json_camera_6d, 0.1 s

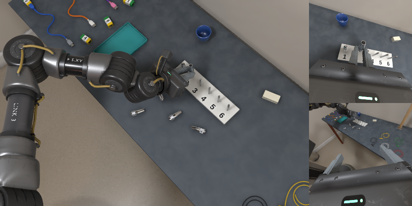R 124 516 562, 6 -64 77, 99 -9 -14, 110. L 104 -94 1036, 68 -26 69, 64 67 -38, 15. Camera 1038, -12 -34 -93
{"right": {"position": [0.124, 0.516, 0.562], "rotation": [-0.157, -0.764, -0.625, 0.986, -0.085, -0.144], "gripper": 0.110}, "left": {"position": [0.104, -0.094, 1.036], "rotation": [0.363, -0.699, -0.616, 0.642, 0.667, -0.379], "gripper": 0.015}}

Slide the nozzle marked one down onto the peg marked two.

{"right": {"position": [0.124, 0.516, 0.562], "rotation": [-0.158, -0.764, -0.626, 0.986, -0.086, -0.144], "gripper": 0.110}, "left": {"position": [0.106, -0.100, 1.044], "rotation": [0.360, -0.683, -0.636, 0.670, 0.663, -0.333], "gripper": 0.009}}
